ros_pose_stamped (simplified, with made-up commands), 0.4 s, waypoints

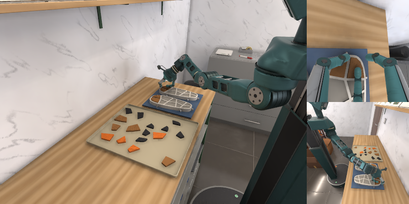R 459 -590 60, 33 -44 -83, -74 -66 6, 40, tips 0 -32 152, 27 16 152, -19 11 148. Base. Camera 416 602 622, 9 -85 -51, -99 -11 1
pose: {position: {x: 0.4586, y: -0.5896, z: 0.0596}, orientation: {x: 0.878, y: -0.383, z: 0.249, w: 0.145}}
gripper: {position: 0.0399}
thumb: {thumb_x: 0.0000, thumb_y: -0.0319, thumb_z: 0.1522}
index: {index_x: 0.0270, index_y: 0.0156, index_z: 0.1524}
middle: {middle_x: -0.0188, middle_y: 0.0109, middle_z: 0.1480}
base: {forward: 0.0000, left: 0.0000, turn_left: 0.000}

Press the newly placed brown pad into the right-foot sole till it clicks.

pose: {position: {x: 0.4608, y: -0.5910, z: 0.0445}, orientation: {x: 0.879, y: -0.383, z: 0.248, w: 0.141}}
gripper: {position: 0.0533}
index: {index_x: 0.0272, index_y: 0.0159, index_z: 0.1525}
middle: {middle_x: -0.0369, middle_y: 0.0208, middle_z: 0.1554}
base: {forward: 0.0002, left: 0.0000, turn_left: 0.000}
